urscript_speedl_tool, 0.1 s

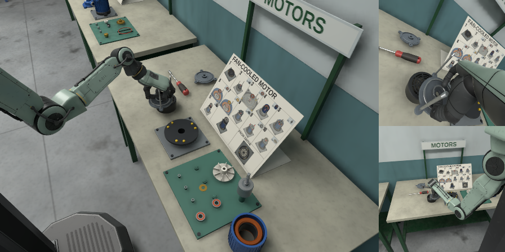R -132 753 885, -1 100 2, 100 1 6, 20, tips 26 28 130, 24 82 132, 8 54 76, -13 51 68. Base. Camera 835, 0 72 69, 100 0 0

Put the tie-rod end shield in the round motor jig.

speedl(in_tool([-0.081, 0.042, -0.015, -0.08, 0.01, 0.14]), a=5)
rq_move(243)
set_thumb([0.000, 0.000, 0.000])
set_index([0.000, 0.000, 0.000])
set_middle([0.000, 0.000, 0.000])
set_ring([0.000, 0.000, 0.000])
set_base([0.000, 0.000, 0.00])
